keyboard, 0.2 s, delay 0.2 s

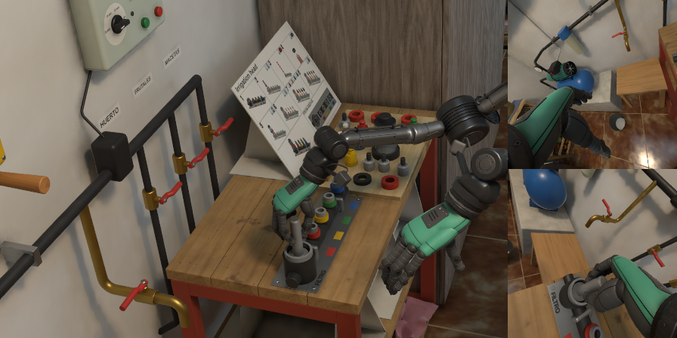R -31 1098 1429, 2 100 -2, -95 1 -31, 14, tips 15 31 124, 25 60 126, 6 59 125, -10 43 55, -22 42 51. L 178 895 1039, 0 100 0, 99 0 15, 96, tips 15 12 123, 21 -106 124, 4 -106 125, -13 -107 122, -28 -104 102. Base. Camera 1970, -6 54 84, 99 11 0

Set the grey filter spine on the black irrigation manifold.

R> r2 z2 thumb -2 -23 8 index 3 15 5 middle 0 11 4
